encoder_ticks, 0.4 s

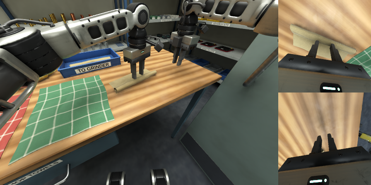R joints 114 28 -109 61 -69 94 -83, 558 -215 916, 0 0 -100, -91 -41 0, 21. L joints 99 4 -84 64 95 -100 -73, 497 -17 889, 0 0 -100, -71 70 0, 38. Torso joints 242. Base. Head -3 43. Camera 123 -4 1120, 73 -4 -68, -5 -100 0
3340,2367,811,2747,1267,3116,1100,21,3174,2091,1098,2780,3129,908,1216,38,242,0,0,2048,2016,2537

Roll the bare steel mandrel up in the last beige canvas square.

3339,2367,811,2747,1266,3116,1100,21,3185,2088,1106,2773,3133,896,1213,38,242,0,0,2048,2017,2537
